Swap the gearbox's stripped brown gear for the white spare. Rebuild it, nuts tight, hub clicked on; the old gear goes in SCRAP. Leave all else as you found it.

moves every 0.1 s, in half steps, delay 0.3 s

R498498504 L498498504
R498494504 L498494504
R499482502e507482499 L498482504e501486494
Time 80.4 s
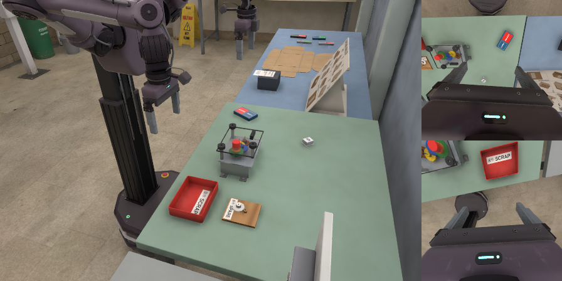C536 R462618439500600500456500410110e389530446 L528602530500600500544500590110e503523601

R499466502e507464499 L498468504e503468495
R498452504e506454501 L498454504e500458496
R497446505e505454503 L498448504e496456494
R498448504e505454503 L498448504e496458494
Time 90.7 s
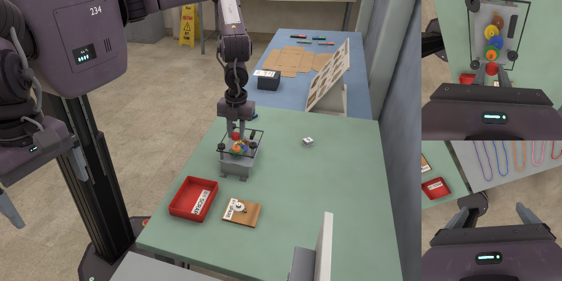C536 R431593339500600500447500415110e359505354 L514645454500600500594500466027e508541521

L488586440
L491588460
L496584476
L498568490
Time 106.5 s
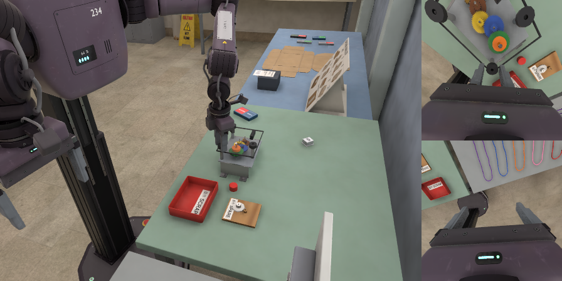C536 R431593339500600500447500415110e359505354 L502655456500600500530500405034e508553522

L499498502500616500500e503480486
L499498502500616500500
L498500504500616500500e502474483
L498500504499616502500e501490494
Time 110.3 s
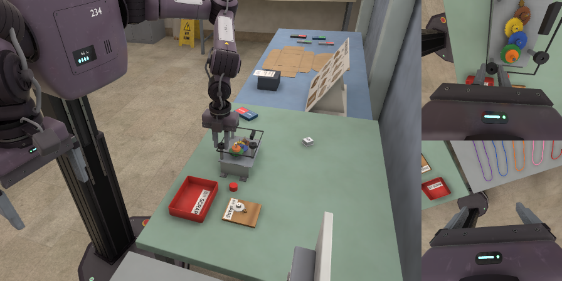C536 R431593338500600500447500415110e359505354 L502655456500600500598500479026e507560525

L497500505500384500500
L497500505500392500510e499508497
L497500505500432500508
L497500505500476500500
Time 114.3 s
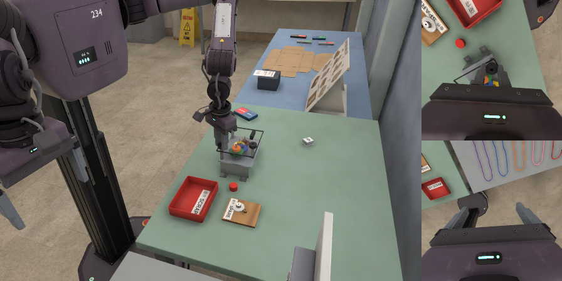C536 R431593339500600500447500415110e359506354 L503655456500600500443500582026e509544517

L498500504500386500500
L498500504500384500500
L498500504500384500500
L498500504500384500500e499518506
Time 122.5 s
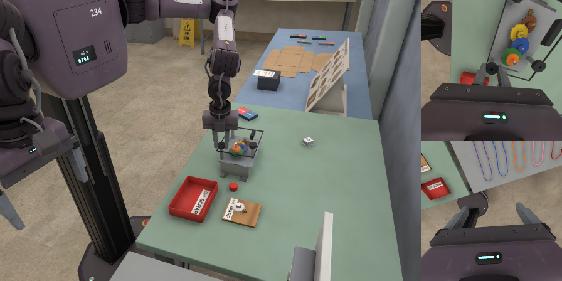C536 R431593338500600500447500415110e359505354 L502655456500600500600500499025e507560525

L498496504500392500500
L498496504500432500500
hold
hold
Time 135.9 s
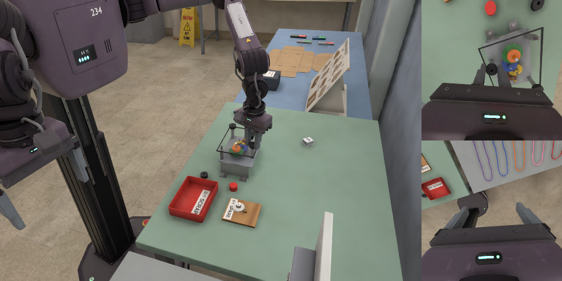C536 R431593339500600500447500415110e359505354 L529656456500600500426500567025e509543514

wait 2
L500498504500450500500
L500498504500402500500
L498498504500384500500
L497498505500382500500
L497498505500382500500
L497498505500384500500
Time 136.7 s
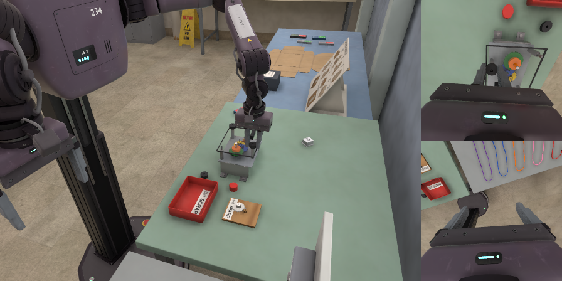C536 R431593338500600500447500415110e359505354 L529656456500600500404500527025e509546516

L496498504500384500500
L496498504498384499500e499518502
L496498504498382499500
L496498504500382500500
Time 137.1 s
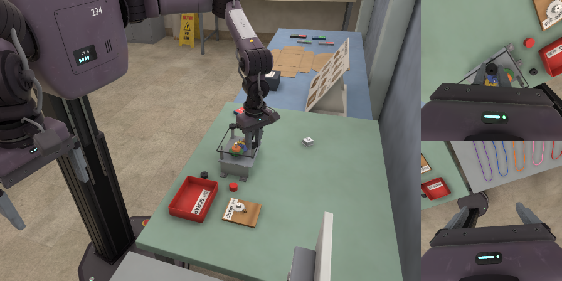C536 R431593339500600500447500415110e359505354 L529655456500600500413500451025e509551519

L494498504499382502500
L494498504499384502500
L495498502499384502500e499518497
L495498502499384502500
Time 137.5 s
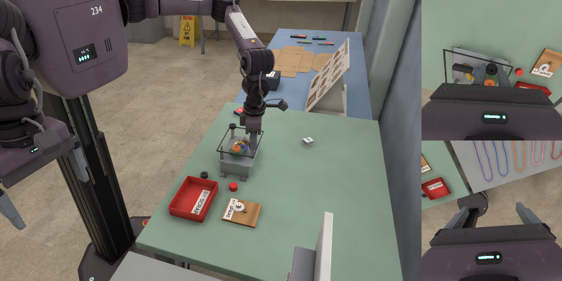C536 R431593339500600500447500415110e359505354 L529655456501600500494500400025e508555521

L495498502500384500500
L495498502500382500500
L496498500498382499500e498514499
L496498500498384499500
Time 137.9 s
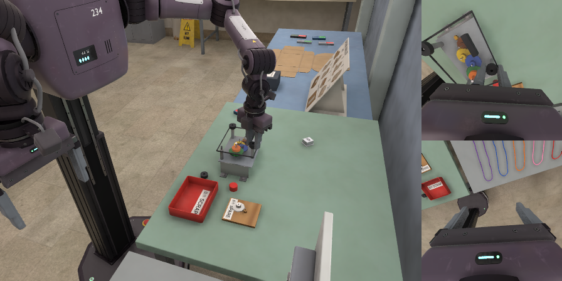C536 R431593339500600500447500415110e359505354 L529655456500600500573500432025e508560522

L496498500498384499500e500508496
L497498501498382499500e502500492
L497498501500384500500
L497498501500384500500e502498492
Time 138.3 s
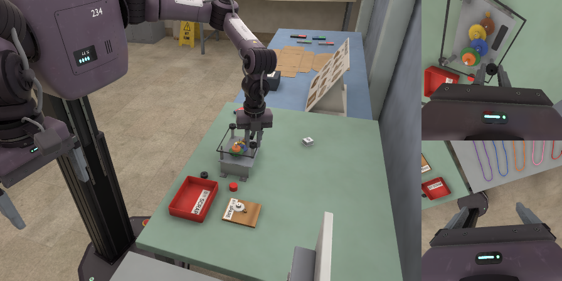C536 R431593339500600500447500415110e359505354 L529655457500600500599500514025e507563523

L499498502500382500500
L499498502500390500510
L499498502500432500509
hold
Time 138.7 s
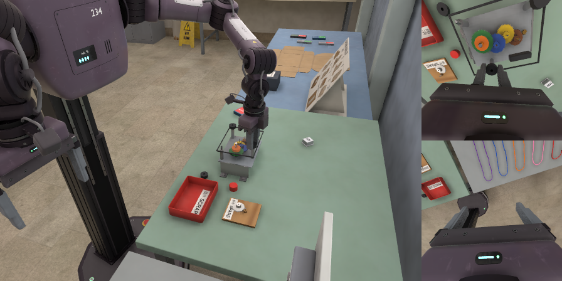C536 R431593339500600500447500415110e359505354 L529655456500600500552500585025e507563523

L499498502501496498500
hold
hold
L499498502500510500500
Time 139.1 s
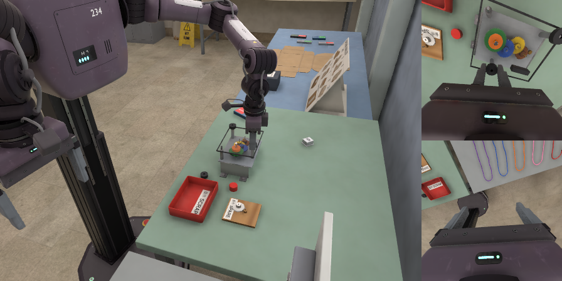C536 R431593339500600500447500415110e359505354 L529655456500600500513500599028e506565523

L499498502500550500500e504488491
L499498502500594500500
L497498501500614500500
L497500501500616500500
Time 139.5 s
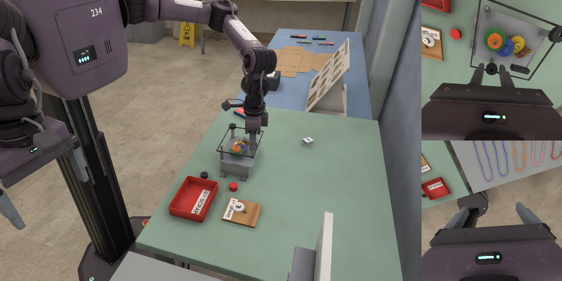C536 R431593339500600500447500415110e359505354 L529655456501600500521500598034e506565523

L498500504500616500500e505480489
L498498504500618500500
L499498502500618500500
L499498502500618500500
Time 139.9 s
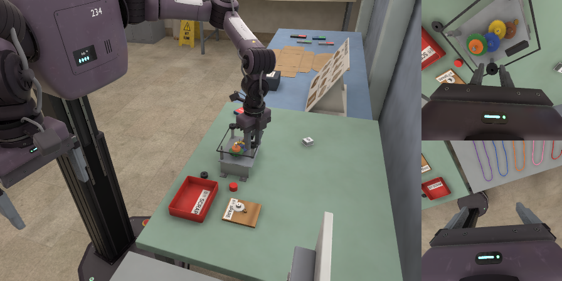C536 R431593339500600500447500415110e359505354 L529655456500600500587500550034e507562523

L499498502500616500500e505480487
L497500501500616500500
L497498501500618500500
L497498501500618500500
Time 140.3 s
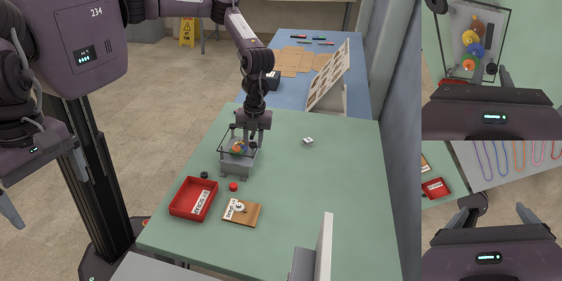C536 R431593339500600500447500415110e359505354 L529655456500600500593500464034e508558522

L499498502500618500500e503478486
L498500504500618500500
L499498502498616499500
L497498501498616499500e503474486
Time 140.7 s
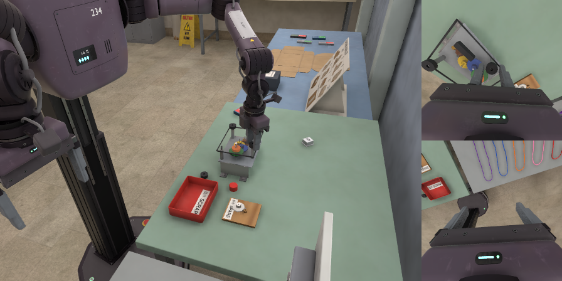C536 R431593339500600500447500415110e359505354 L529655456500600500531500405034e509553520

L499498502500618500500
L499498502500618500500
L499500502500616500500
L499498502500616500500e501494494
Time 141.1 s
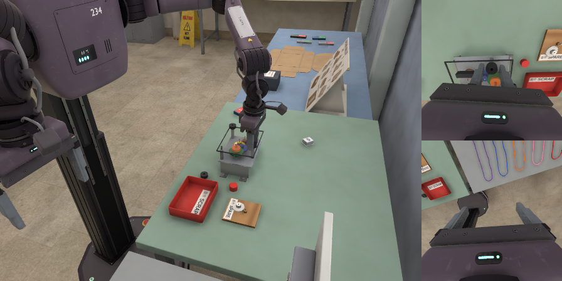C536 R431593339500600500447500415110e359505354 L529655456500600500446500416034e509548518

L498498504500616500500e500504496
L498498504500618500500
L499498502500618500500e501502494
L497498501500608500466
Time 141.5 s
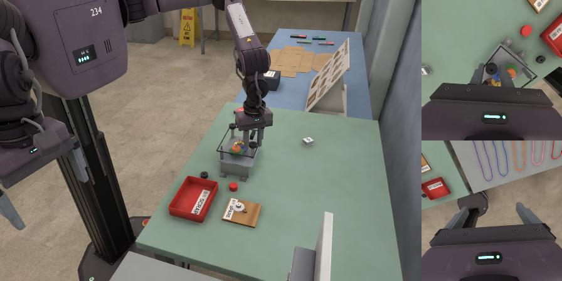C536 R431593339500600500447500415110e359505354 L529655456500600500401500489034e509544515

L498500504500568500500
hold
hold
L496498503500500500500
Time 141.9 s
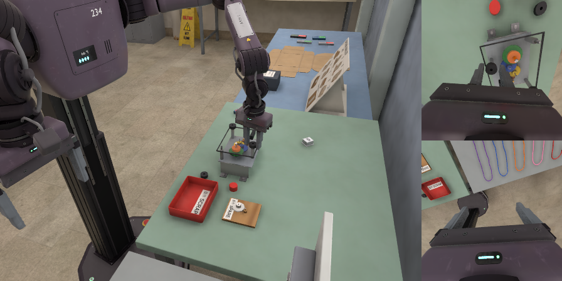C536 R431593339500600500447500415110e359505354 L529655456500600500424500565034e509544515

hold
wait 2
L496498503500450500500
L496498503500402500500
L496498503500384500500
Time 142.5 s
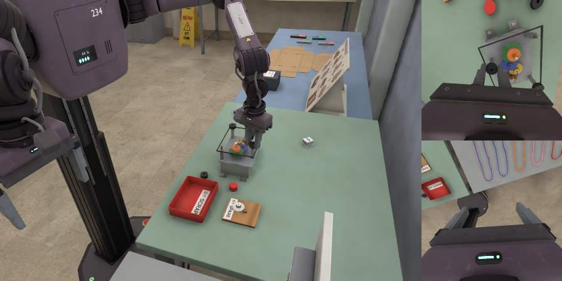C536 R431593339500600500447500415110e359505354 L529655456501600500427500568025e509543515

L496498503500380500500
L496498503500382500500
L496498503498382499500
L496498503498382499500
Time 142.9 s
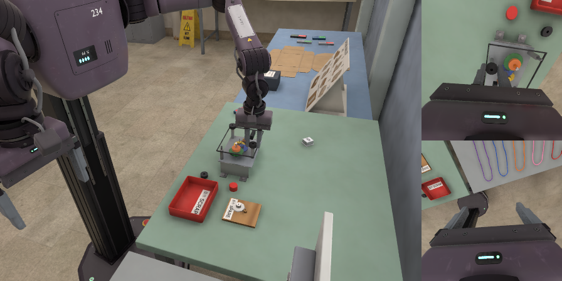C536 R431593339500600500447500415110e359505354 L529655456500600500402500517025e509547517

L496498503500382500500e498520504
L496498503500382500500
L496498503500382500500
L496498503500382500500
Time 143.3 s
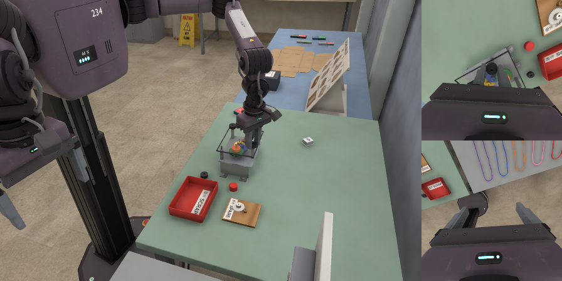C536 R431593339500600500447500415110e359505354 L529655456500600500425500434025e509553520

L496498503500382500500e497514501
L496498503500384500500
L496498503500384500500
L496498503500382500500
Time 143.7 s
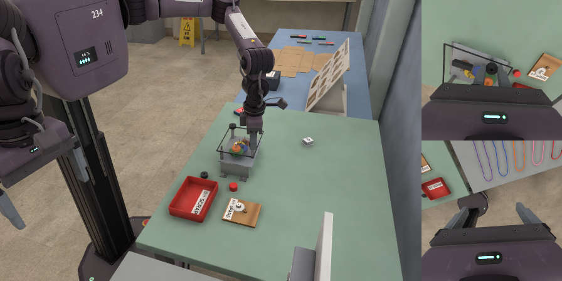C536 R431593339500600500447500415110e359506354 L529655456500600500504500400025e508557521

L496498503500382500500
L496498503500382500500e497512501
L496498503500382500500
L496498503500382500500e500502496
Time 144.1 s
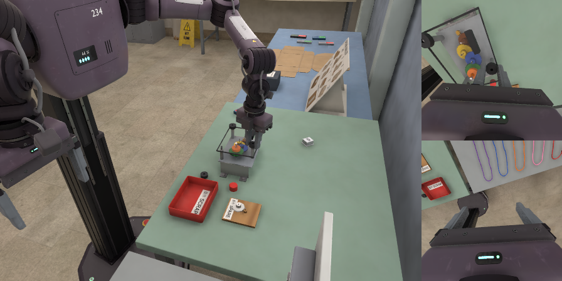C536 R431593339500600500447500415110e359505354 L529655456500600500580500440025e507561522

L496498503500384500500
L496498503500384500500e501502494
L496498503500382500500e502494496
L496498503500382500500
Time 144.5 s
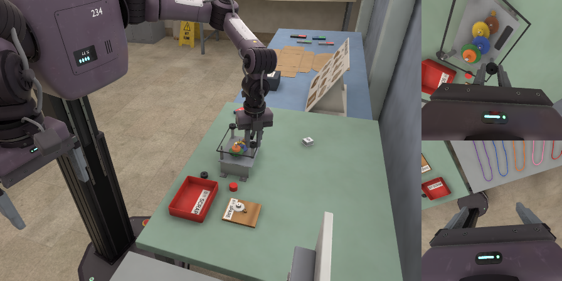C536 R431593339500600500447500415110e359505354 L529655456500600500597500524025e507563523

L496498503500390500510
L496498503500432500509
L496498503500476500500
hold
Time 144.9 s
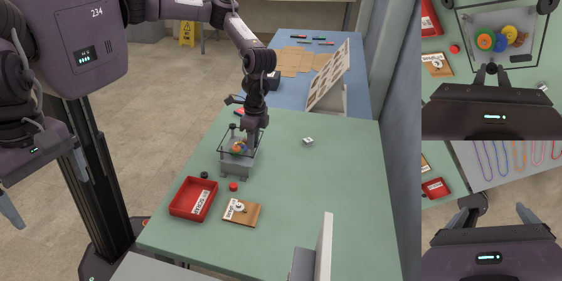C536 R431593339500600500447500415110e359505354 L529655456500600500542500591025e507563523

hold
hold
L499500502500508500500
L499500502500550500500
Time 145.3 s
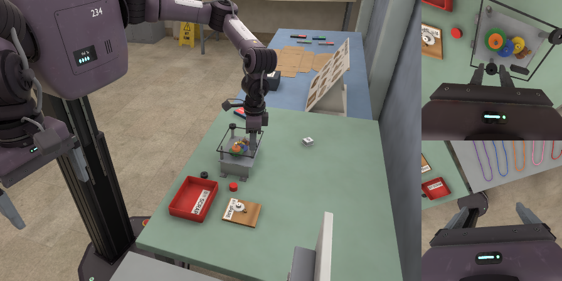C536 R431593339500600500447500415110e359505354 L529655456500600500513500599034e506565523

L499498502500594500500e504484491
L499498502500612500500
L499498502500616500500
L497500501500618500500
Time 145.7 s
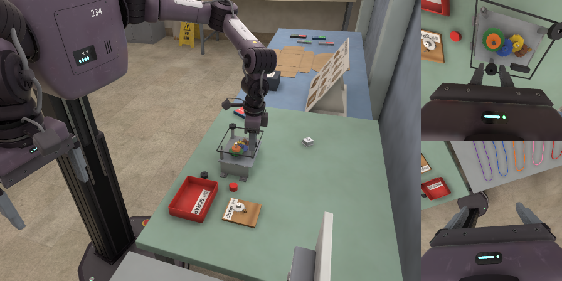C536 R431593339500600500447500415110e359505354 L529655456500600500529500596034e507564523

L499498502500618500500e505480489
L499498502500616500500
L499498502498616499500
L497500501498618499500e504482488
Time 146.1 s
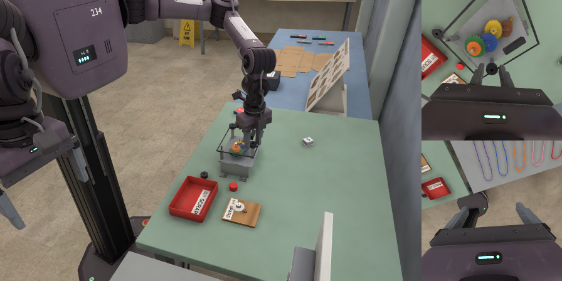C536 R431593339500600500447500415110e359505354 L529655456500600500592500540034e507561522

L498498504501618498500
L499498502500618500500
L497500501500616500500
L499498502500616500500e504478484
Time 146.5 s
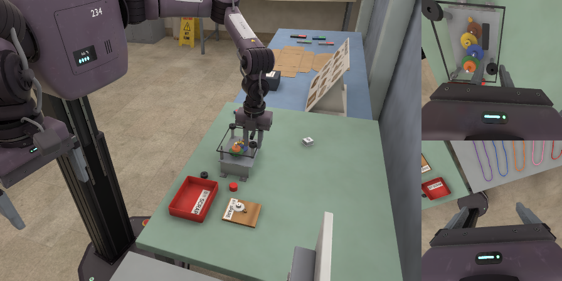C536 R431593339500600500447500415110e359505354 L529655456500600500589500454034e508556521

Re506502501 L499498502500616500500
L499498502500618500500e504480484
L496500503500618500500
L499496502498616499500
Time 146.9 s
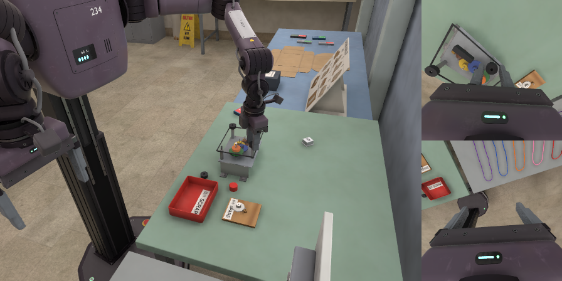C536 R431593339500600500447500415110e359504354 L529655456500600500520500402034e509552519

L498500504500616500500e502472483
L499498502500618500500
L497498501500618500500e501492489
L499498502500616500500e501502498
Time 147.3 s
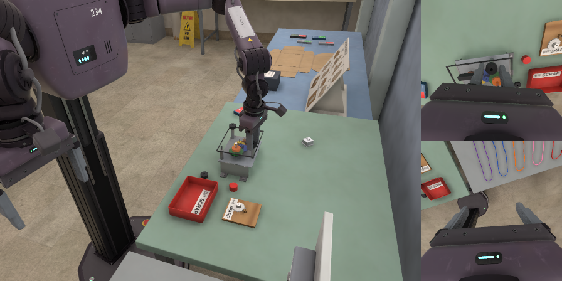C536 R431593339500600500447500415110e359505354 L529655456500600500437500422034e509548518

L498500504500616500500e501502498
L499498502500618500500e501504498
L498498504500610500466
L499498502500568500500
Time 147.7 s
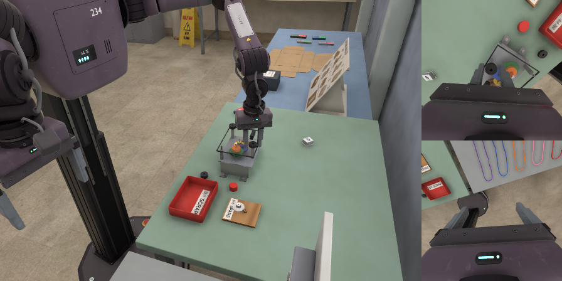C536 R431593339500600500447500415110e359505354 L529655456500600500400500500034e509544516

L499498502500524500500
hold
hold
hold
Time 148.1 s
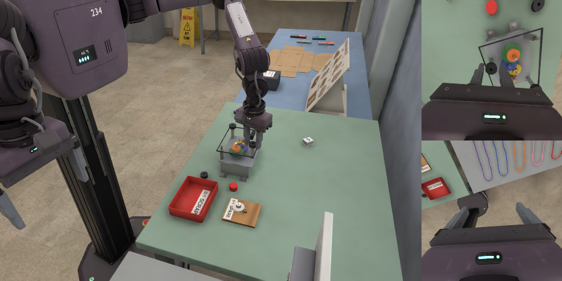C536 R431593339500600500447500415110e359505354 L529655456500600500426500567034e509543515

hold
hold
L496500503500450500500
L496500503500400500500
L496500503500384500500
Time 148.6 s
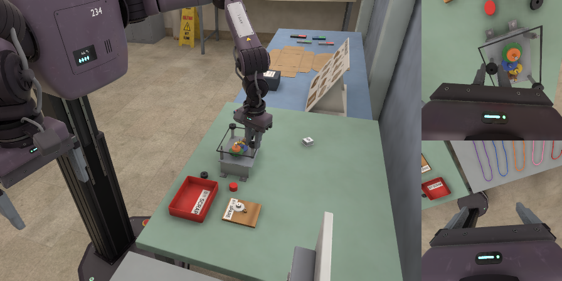C536 R431593339500600500447500415110e359505354 L529655456500600500427500568025e509543515

L496500503500382500500
L496500503500382500500
L496500503500382500500
L496500503500382500500
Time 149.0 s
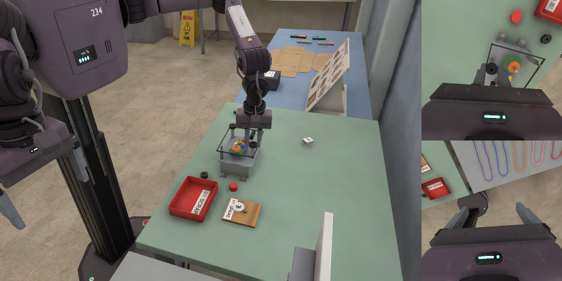C536 R431593339500600500447500415110e359505354 L529655456500600500400500506025e509547517

L496500503500382500500
L496500503500382500500e498516499
L496500503500382500500
L496500503500382500500
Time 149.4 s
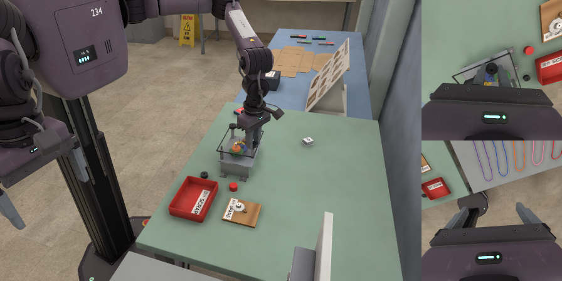C536 R431593339500600500447500415110e359505354 L529655456500600500433500426025e509553520

L496500503498382499500
L496500503500382500500
L496500503500382500500e499518497
L496500503500382500500
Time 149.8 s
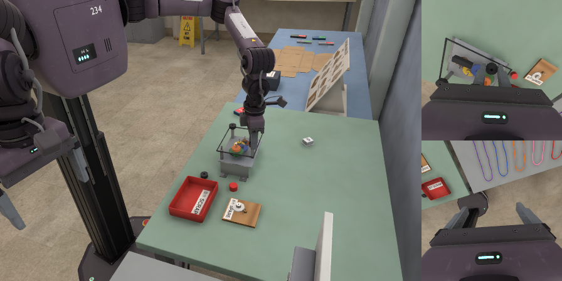C536 R431593339500600500447500415110e359505354 L529655456500600500515500401025e508557521

L496500503500382500500
L496500503500382500500
L496500503500382500500e499508497
L496500503498382499500e502496496
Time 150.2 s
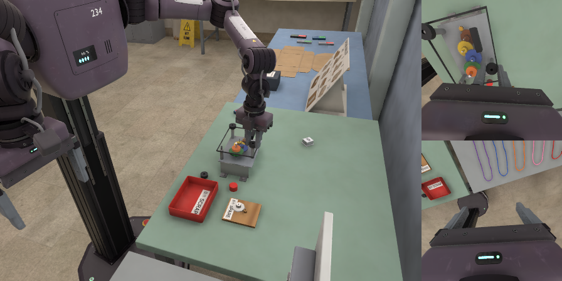C536 R431593339500600500447500415110e359505354 L529655456500600500580500440025e507561522

L496500503500384500500
L496500503500382500500e501500494
L496500503500382500500
L496500503500382500500e500506496
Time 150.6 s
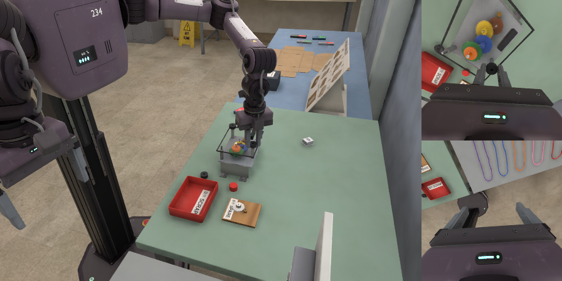C536 R431593339500600500447500415110e359505354 L529655456500600500594500535025e507562523

L496500503500390500510
L496500503500432500509
hold
hold
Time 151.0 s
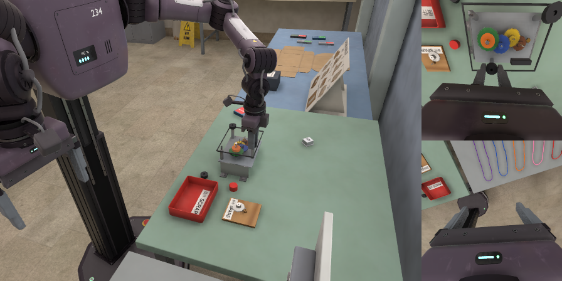C536 R431593339500600500447500415110e359505354 L529655456500600500532500595025e507563523

hold
hold
L500498500500508500500
L500498500500548500500
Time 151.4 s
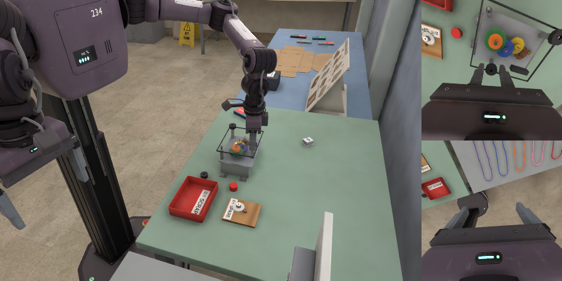C536 R431593339500600500447500415110e359505354 L529655456500600500512500599034e507564523

L499498502500594500500
L499498502500614500500e504482491
L499498502500616500500
L499498502498616499500
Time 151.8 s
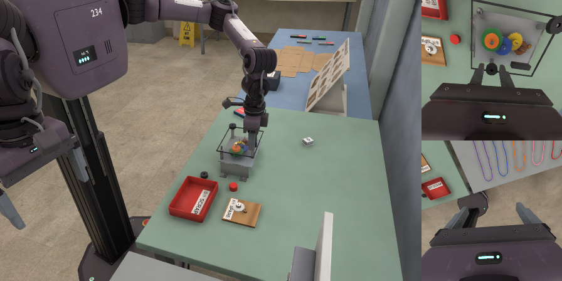C536 R431593339500600500447500415110e359505354 L529655456500600500537500593034e507564523

L498500504500618500500
L498498504500618500500e504480491
L499498502500616500500
L497498501500616500500
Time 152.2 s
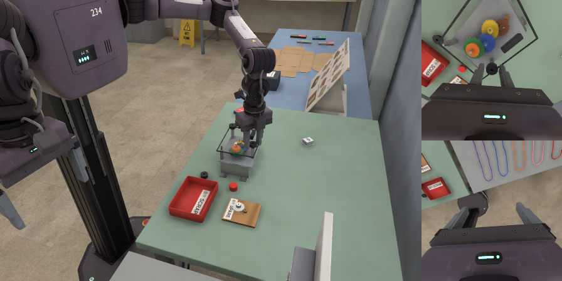C536 R431593339500600500447500415110e359505354 L529655456500600500595500530034e507561522

L497498501500616500500
L499498502498618499500e505478487
L499500502498618499500
L499498502500618500500
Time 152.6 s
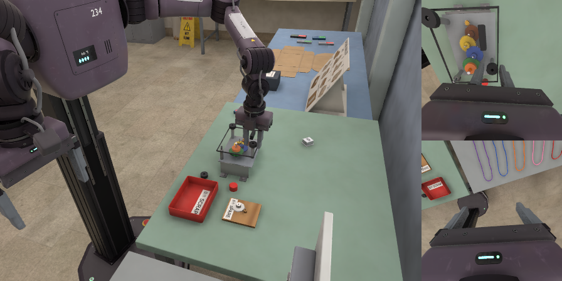C536 R431593339500600500447500415110e359505354 L529655456500600500584500445034e508557521

L496500503500616500500
L499498502498616499500e505476487
L499498502500616500500
L500498500501616498500
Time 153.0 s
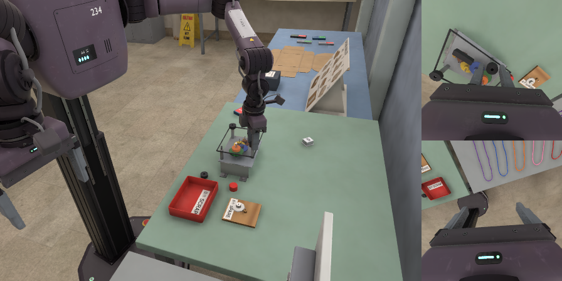C536 R431593339500600500447500415110e359505354 L529655456500600500510500401034e509552520

L497500501500618500500
L498498504500618500500
L499498502500616500500
L499498502500616500500e501494494
